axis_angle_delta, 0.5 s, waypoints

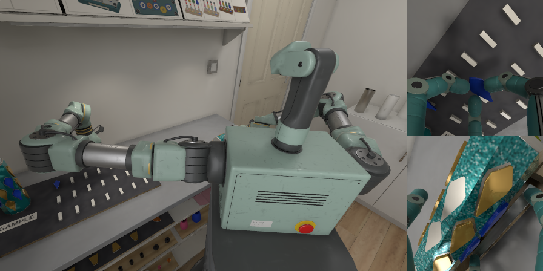R 575 19 63, 50 41 -76, -58 -48 -65, 141, tips 0 -77 147, 69 39 146, -69 39 147. L 288 677 91, 0 0 -100, 35 -94 -1, 19, tips 0 21 134, 15 -8 133, -13 -8 132. Base. Camera -335 196 659, 84 0 -54, 3 -100 5

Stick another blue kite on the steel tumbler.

right position: 2.6 -7.9 6.5; rotation: -0.64 0.77 0.00 6.7; gripper: 13.9; thumb: 0.0 0.0 0.0; index: -0.1 -0.1 0.0; middle: 0.2 0.0 0.0
left position: 6.9 -15.1 3.2; rotation: -0.02 0.01 -1.00 19.3; gripper: 0.4; thumb: 0.0 -0.8 -0.5; index: -0.3 0.7 -0.3; middle: 0.2 0.4 -0.2
base: 0.1 0.0 0.0
